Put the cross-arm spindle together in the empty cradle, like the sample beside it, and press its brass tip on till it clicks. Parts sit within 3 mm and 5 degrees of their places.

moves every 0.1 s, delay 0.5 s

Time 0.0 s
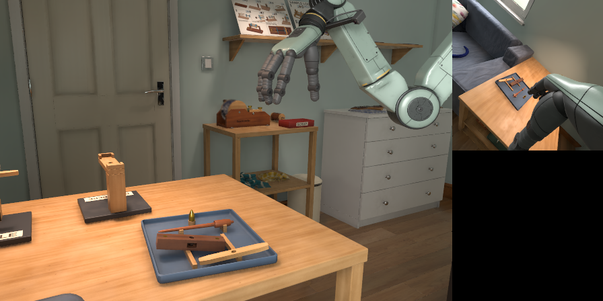C512 R540512461500600500421500439115t519487648i527625649m505626650r484626645e616520478

hold
B502500497
B507500489
B514500479
R498501500 B521499469
B527499459
B532499452
R500500501 B536498446
R500500501 B539498441
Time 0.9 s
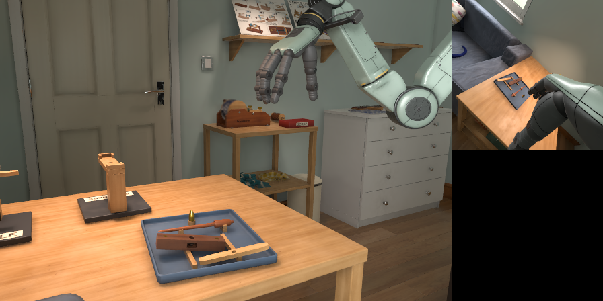C512 R539512463500600500420500441115t519487648i527625649m505626650r484626645e615520478

B541498440
B541498439
B540498439
B539498441
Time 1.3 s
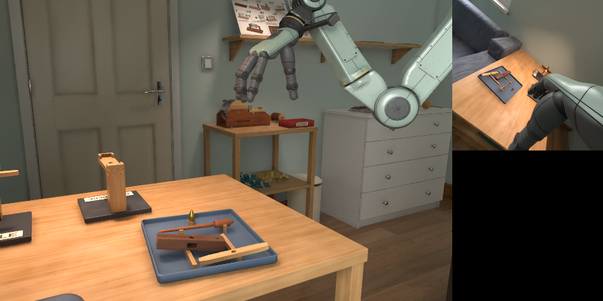C512 R528512474500600500414500450115t519487648i527625649m505626650r484626645e606520480

B536498446
B531498453
B526499461
B521499471
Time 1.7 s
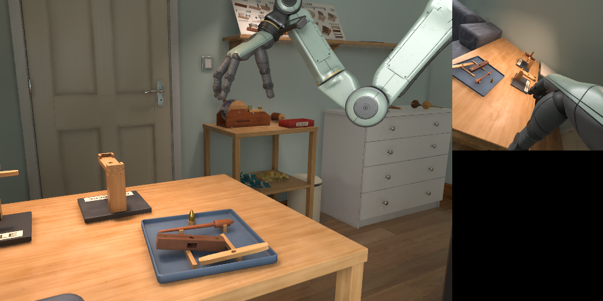C512 R513512497500600500405500469115t519487648i527625649m505626650r484626645e592520486

R501499499 B514499479
B507499489
R501499499
hold
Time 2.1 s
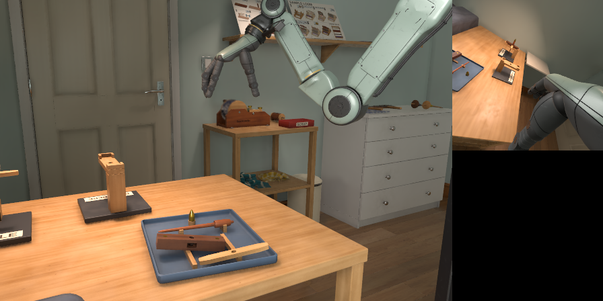C512 R504512517500600500401500485115t519487648i527625649m505626650r484626645e580520493

hold
hold
B500500500
Rm500498500
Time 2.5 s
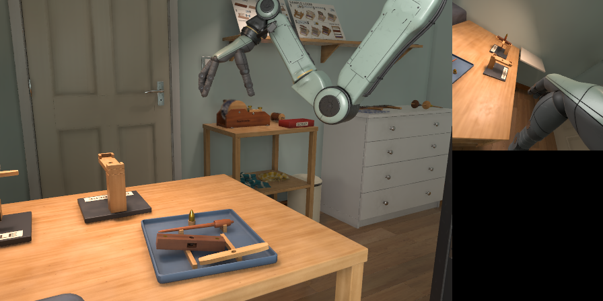C512 R502512523500600500401500490115t519487648i527625649m505626650r484626645e575520497

Ri497500500m500477498r500488501
Ri495500500m501448482r500451492
Ri493500499m502435455r501429465
Rm502452449r503438437
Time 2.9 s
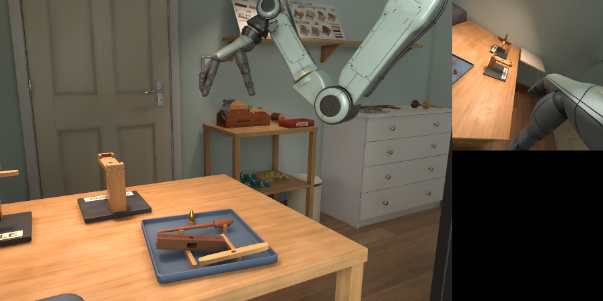C512 R502512523500600500401500490115t519487648i527625649m505626650r484626645e575520496

Rm502478463r502470444
Rr501494468
Rm501498492r501500491
Ri499500500m500500494r500500497
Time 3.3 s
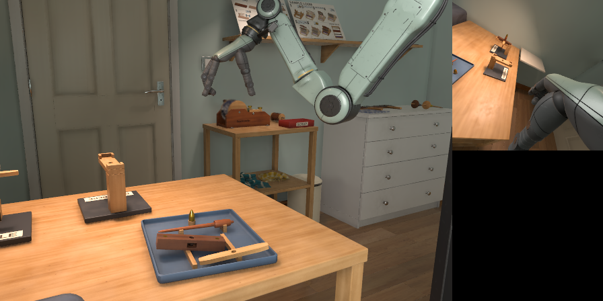C512 R502512523500600500401500490100t519487648i524624649m506587641r484594644e575520496

R500503494501498504500t500503501i500497500
R500507484502494509500t500507501i500494500
R501511471504490514500t500510501i500491500
R501515461506486519500t500511501i500490500
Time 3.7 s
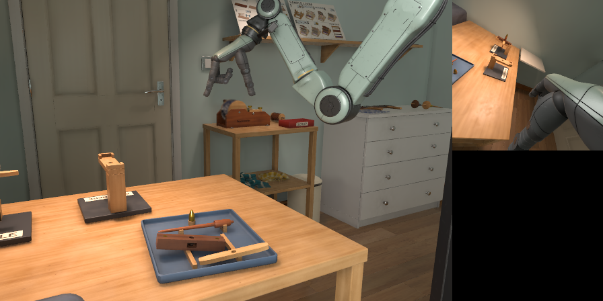C512 R502512523500600500401500490081t520487647i520621650m508552595r486548581e575520496

R500518455507484520500t500511500i500490500
R500520452508483519500t500511500i500490500
R499522450509482517500t500510500i500489500
R498523449509481515500t500510500i500489500
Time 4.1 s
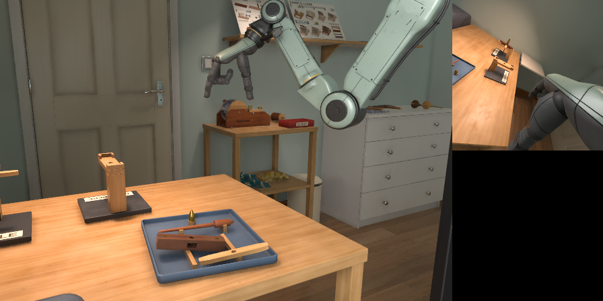C512 R501514518491600502402491483073t520492649i520615650m508553590r486548580e579523494

R497523448510482514500t500510500i500489500
R497523448510482513500t500509500i500489500
R498522449510482512500t500509500i500495500
R497522450510482511500t500510500i500495500
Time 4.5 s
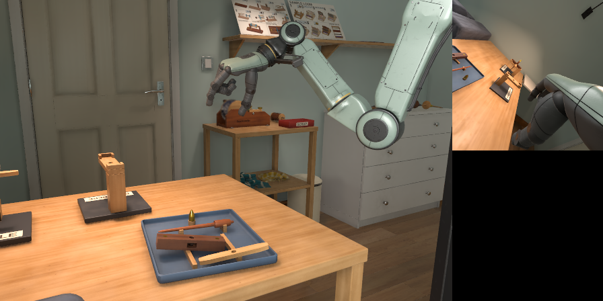C512 R500521501465593507413470462055t520504649i520604650m508553590r486548580e597533477

R497523450510482510500t500500499
R497523449511482509500t500510498i501485497m500500498r500500498
R496523449511481508500t500501500i500498500m500500501r501500500
R496522449510481507500t500504500m500500501r500500501
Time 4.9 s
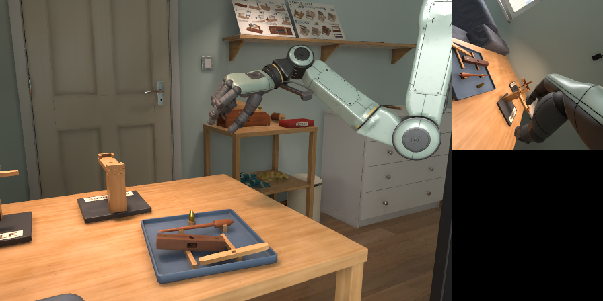C512 R498531476442581509437462432035t520517649i520589650m508553590r486548580e614536464

R496522450510482507500i499507501m500500501
R496522450510481506500i499503500
R495521450509481504500
R494521450509481501500
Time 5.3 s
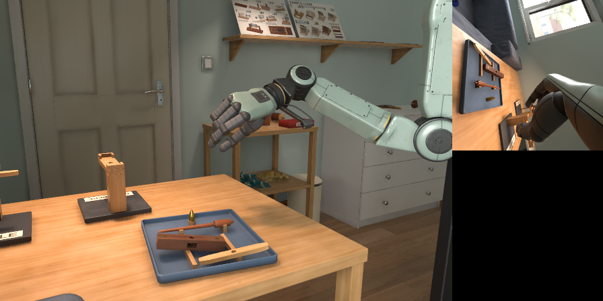C512 R496540453429570504463469412023t520525648i520580649m508552589r486548579e623536461

R494521450508481498500
R493520453507481494500
R493520461506484492500
R492519477503491495500
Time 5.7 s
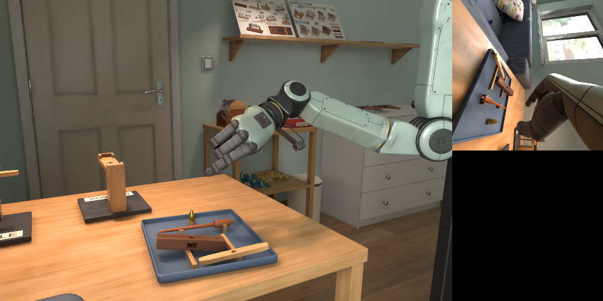C512 R494550431423563495492481402024t520526648i520586650m508553590r486548580e622536462

R493515490501496497500
R497508497
hold
hold
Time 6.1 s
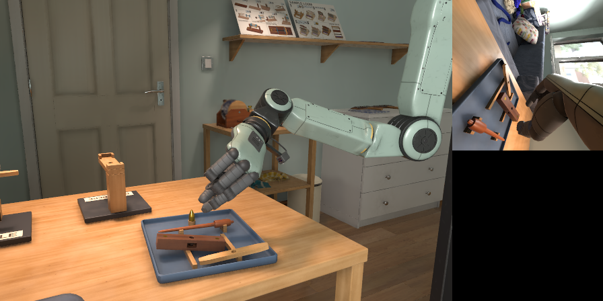C512 R492559410429568482518493402024t520526648i520586650m508552590r486548580e609536461

R500506501
R500512501
R500515501
R500515501t500501500i500499500
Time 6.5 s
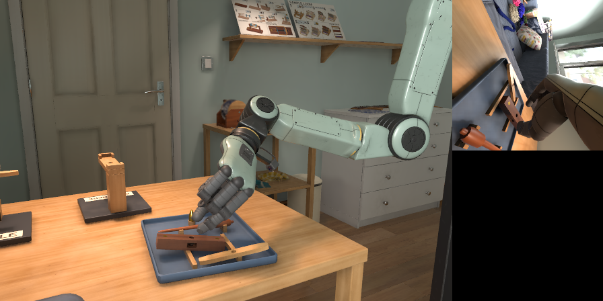C512 R490564405432571480523494403024t520526648i520586650m508552590r486548580e602535459

R500514501t500504500i501495500
R500510501
R501505500t499504500i500495500
Rt500503500i500496500
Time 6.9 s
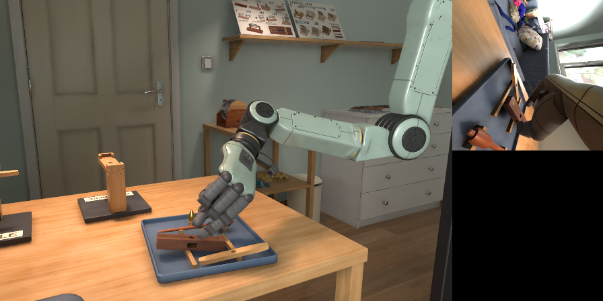C512 R490568405433571479523494403024t520526648i520586650m508552590r486548580e602535459

R500500500t500503500i500496500
Rt500503500i500495500
Rt500503500i501495500
Rt500503500i501495500
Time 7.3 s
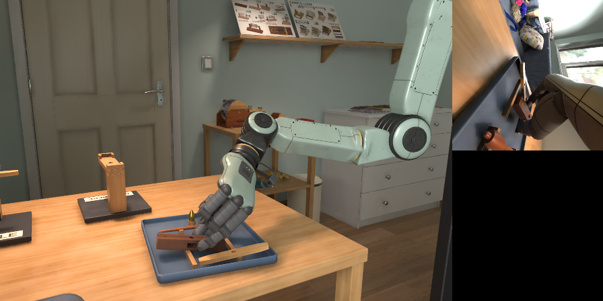C512 R490573406433571479523494403019t520529648i521582650m508552589r486548580e602535459

Rt500504500i501495500
Rt499500500i500499500
Rt500506499i500493498m500500498r500500498
Rt501513496i502487495m500500496r500500496
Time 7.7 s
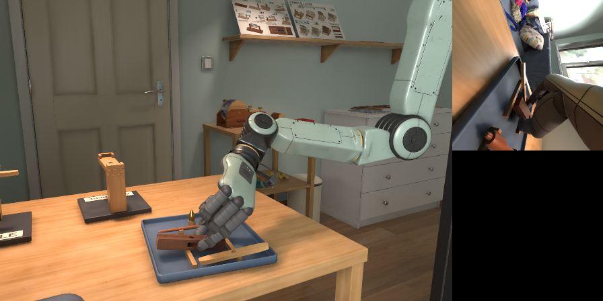C512 R490573406432571479523494403013t520533648i521577650m508552589r486548580e602535459

Rt502518495i503483494
Ri503485495m500500496r500500496
Rt502518495i503484495m500500496r500500497
Ri502484495m500500496r500500497
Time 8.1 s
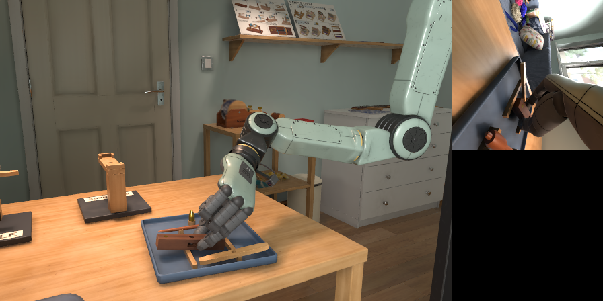C512 R490573406432571479523494403011t519534649i521575651m508552589r486548580e602535459

Rt502517495m500500496r500501497
Ri502483494m500500496r500501497
hold
R500498500m500500497r500501497
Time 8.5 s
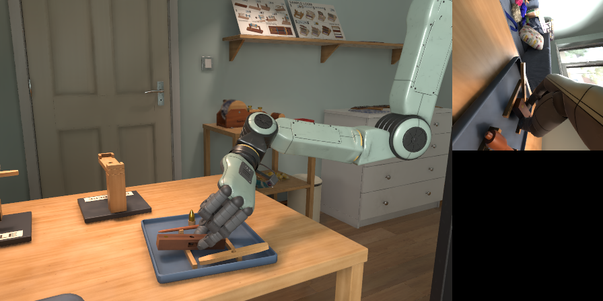C512 R490573406432571480523494403008t519535648i522573650m508553585r486548575e602535459

R499491500m500501497r500501497
R498482501500501500500
R494475506500505500500m500501498r500501498
R487471512500509499500
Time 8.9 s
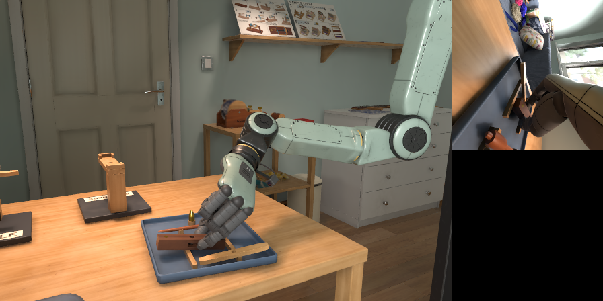C512 R490573406432571479523494403008t520536648i522573650m508553580r486549572e602535459

R479469518500515498500
R472469523500520498500
R469470526500522498500
R468471527500523498500
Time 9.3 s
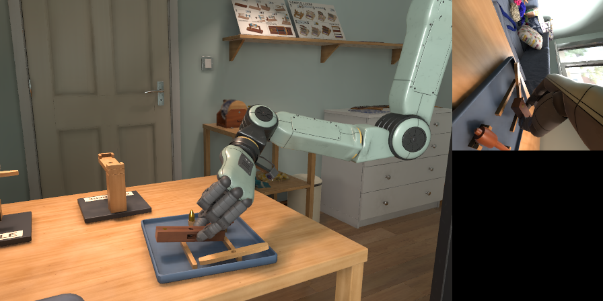C512 R489568406432571481522494403008t520536648i522573650m508554576r486550568e602535459

R467473527500524498500
R465476528499525498500
R464479529499525498500
R463481530500525498500
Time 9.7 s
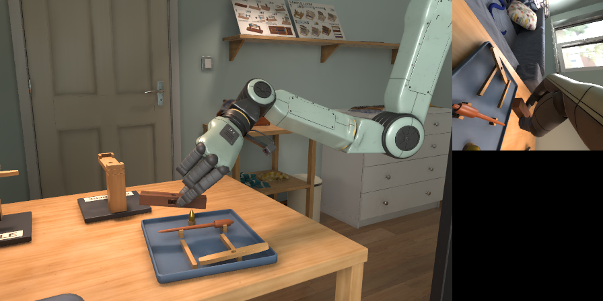C512 R479555416432573497497494400009t520536648i522573650m508554576r486551567e598534459

R462484531500526498500
R462488531499527498500
R461492532499527499500
R460496532499527499500
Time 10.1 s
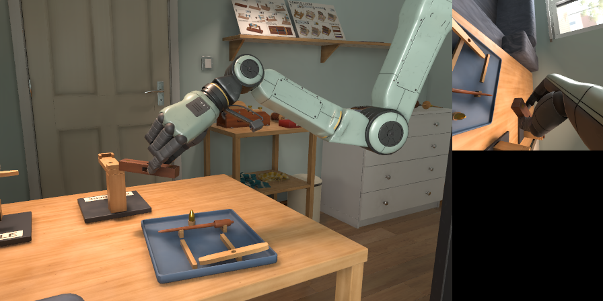C512 R464543429438576521461493408009t520536648i522573650m508554576r486551567e588532458

R463503530498525499500
R468509526499521499500
R481515516500513500500
R494517505
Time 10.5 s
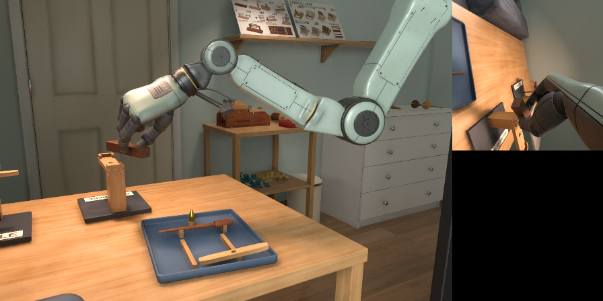C512 R448537444454579541428494431009t520536648i522573650m508554576r486551567e574526456

R500512500
Rt503517495r500501500
hold
hold
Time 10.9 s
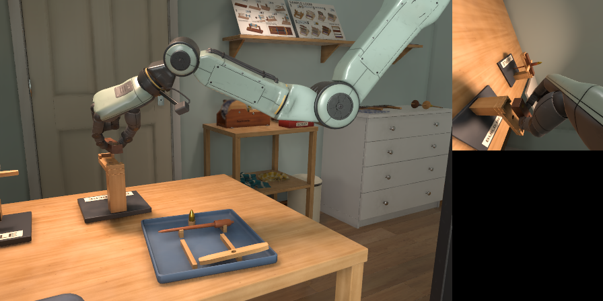C512 R434539457472581552409494460009t520536648i522573650m508554576r486551567e559516454

R500502499501500500500
R501504498502500501500
R501506498
R500507500
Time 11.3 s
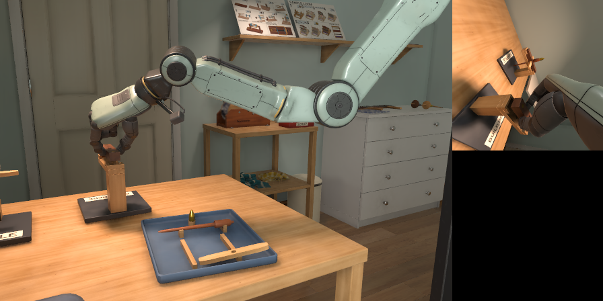C512 R433543458472580553408494461009t520536648i522573650m508554576r486551567e558516454

R500507501
R500506500
R500503500
R500501499
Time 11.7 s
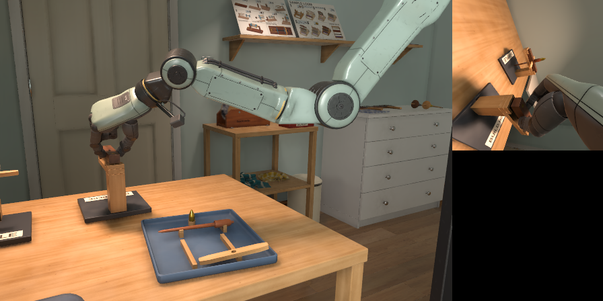C512 R433544457472579554408494461009t520536648i522573650m508554576r486552567e559516454

hold
hold
Rt502513497i501488496
Rt501504499i500496499
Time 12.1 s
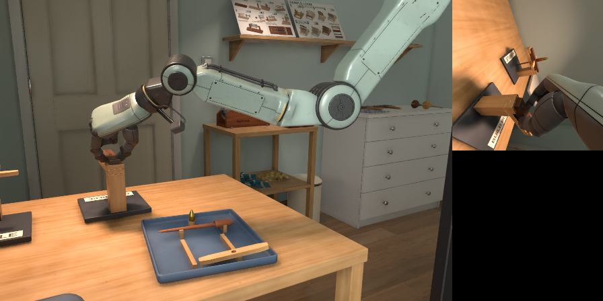C512 R433547458472579554408494461009t520536648i522573650m508554576r486552567e559517454

Rt500499500i500501500
hold
Rt500499500i500501500
hold
Rt501497500i500503500
Rt500494500i499508500m500499503r500499503
Rm500500505r500497507
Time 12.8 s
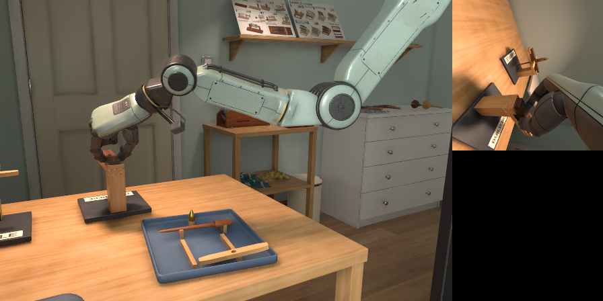C512 R433547457472579554408494461011t519534648i521574650m508554576r486552567e559517454

Rt500498500i499505500m500501508r500497508
Rt500501500m500500507r500498508
Rm500500505r500499505
R500498500r500500504
R502491498500499500500m500500503
R506484494500498500500t500501500i500498500m500499505
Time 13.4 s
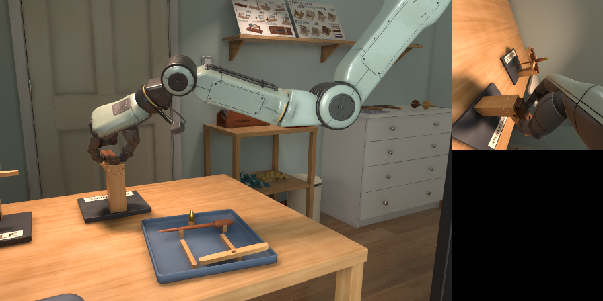C512 R433547457472579554408494461020t519529648i521581650m508553578r486551570e559517454

R516483488500494500500m500499504
R526487481500489500500t500506499i500493499m500499500r500500499
R537494476500485500500t500502500i500498500m500500501r501500500
R544500473500482500500t500504499i500495499m500500499r500500499
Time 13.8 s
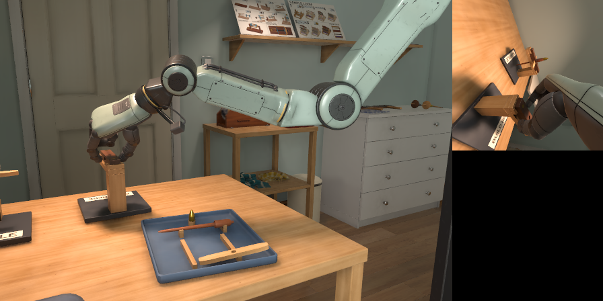C512 R433547457472579554408494461020t520529648i520583650m508553585r486548578e559517454

R546504471501480500500t500498501i500502501m500500501r500500501
R546506471501479500500t500499500i500502500
R546507472500479500500t500498501
R546508472499480499500
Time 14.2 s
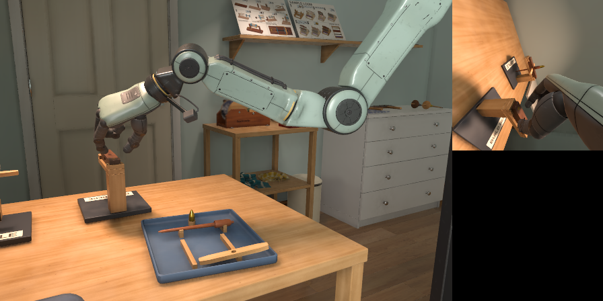C512 R440540452466579551412493452016t520531648i521581650m508552589r486549580e565520453

R545510472500480499500
R545511472500479500500
R545512472500479500500
R544513472499480500500
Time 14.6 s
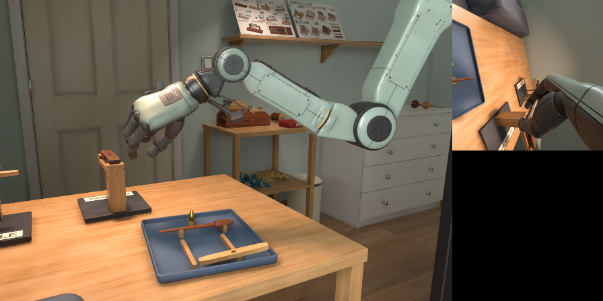C512 R459541439452578540430493429014t520532648i521579650m508552589r486549580e582529455

R544514472499480499500
R544515472500480499500
R543516473500480500500
R542517473499480500500
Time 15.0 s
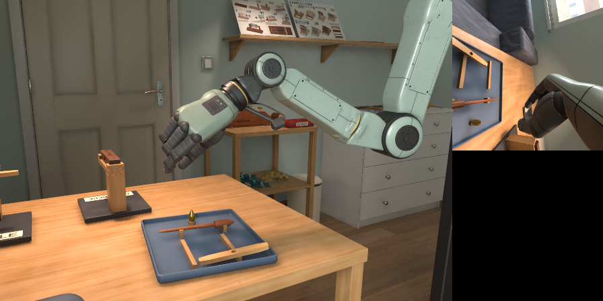C512 R478545426442578523455493411016t520532649i521580650m508552589r486549580e599534458

R540519474499480499500
R534521477500482499500
R520521484500489500500
R505519492499495500500
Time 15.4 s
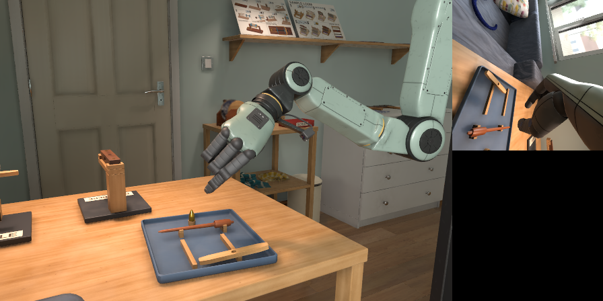C512 R498551413437578505484493402016t520532649i521580650m508552589r486549580e612536460

R500512497
R499504499
hold
hold
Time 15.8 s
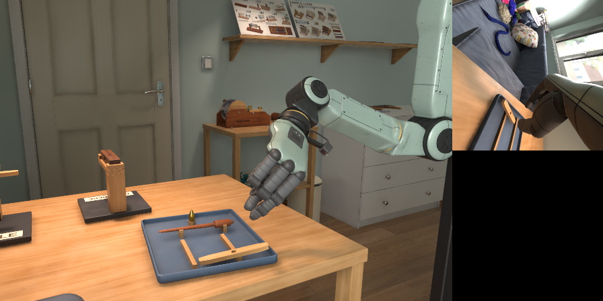C512 R515559401438577487512493401016t520532649i521580650m508552589r486549580e621536463

R500506501
R500512501
R500515500
R500515500t500503500i500499500
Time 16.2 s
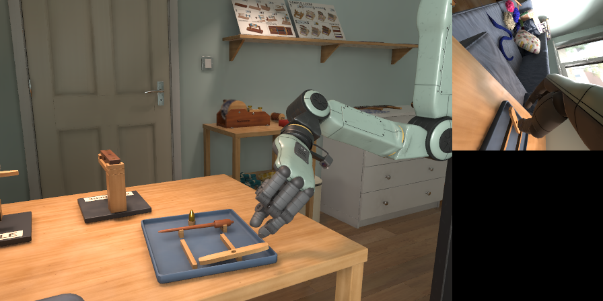C512 R516564399438577484517492402016t520532649i521580650m508552589r486549580e622536463

R500512500t500506500i500496500
R500509500t500506500
R500505500t500505500i500496500
Rt500505500i500496500
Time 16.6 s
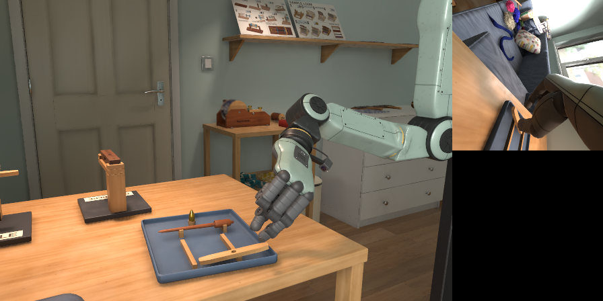C512 R516566399439577484517492402016t520532649i521580650m508552589r486549580e623536463

Rt499505500i500496500
Rt500505500i501496500
Rt500505500i501496500
Rt500503499i500497499r500500499
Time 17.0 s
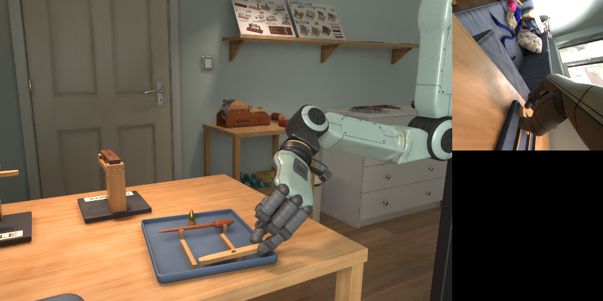C512 R516572399439577484517492402010t520536649i521578650m508552589r486549580e623536463

Rt501508497i501492497m500500497r500500497
Rt502513495i502487495m500499496r500500496
R500499500
R499491501t501513496m500500496r500500497
